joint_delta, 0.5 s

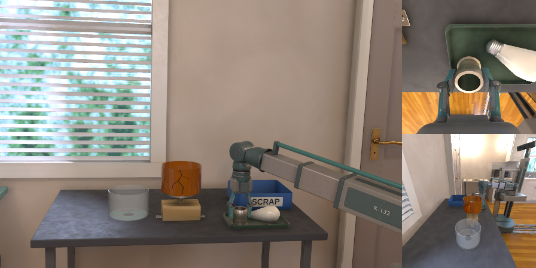R joints 50 99 122 122 0 -99 -143, 496 -532 43, 0 0 -100, -100 -4 0, 53. Torso joints 447. Base. Camera 873 1011 561, -14 -98 -15, -99 14 3

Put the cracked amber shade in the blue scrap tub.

R500505500501500495500513 B500500500
